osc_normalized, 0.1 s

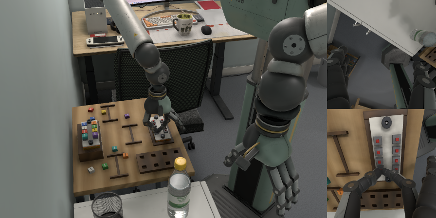R 356 -170 859, 1 -1 -100, -89 46 -1, 0, tips 0 -8 144, 23 91 138, 0 7 146, -23 91 138. L 484 309 1095, 0 0 -100, 0 -100 0, 126, tips 0 76 145, 23 -74 147, 0 -74 147, -23 -74 147. Camera 935 525 1629, -53 -60 -60, -76 65 1

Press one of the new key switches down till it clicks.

[0.001, 0.000, -0.007, 0.000, 0.000, 0.000, 1.00, 0.000, 0.013, -0.004, 0.000, 0.010, -0.007, 0.000, -0.014, -0.007, 0.000, 0.010, -0.007, -0.003, 0.001, 0.001, 0.000, 0.000, 0.000, -1.00, 0.000, 0.000, 0.000, 0.000, 0.000, 0.000, 0.000, 0.000, 0.000, 0.000, 0.000, 0.000]
